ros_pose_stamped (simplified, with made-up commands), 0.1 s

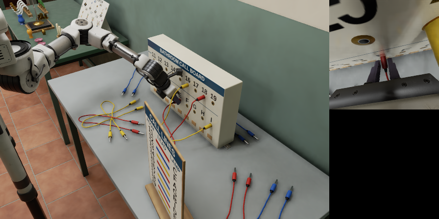R 810 -130 103, 50 -2 -86, -3 -100 0, 22. Base. Camera 152 -1014 885, 44 66 -60, 82 -57 -2
pose: {position: {x: 0.8099, y: -0.1302, z: 0.1030}, orientation: {x: 0.965, y: -0.015, z: 0.262, w: 0.005}}
gripper: {position: 0.0218}
base: {forward: 0.0000, left: 0.0000, turn_left: 0.000}

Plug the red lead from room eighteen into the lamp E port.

pose: {position: {x: 0.8097, y: -0.1305, z: 0.1031}, orientation: {x: 0.965, y: -0.015, z: 0.261, w: 0.002}}
gripper: {position: 0.0316}
base: {forward: 0.0002, left: -0.0001, turn_left: 0.000}
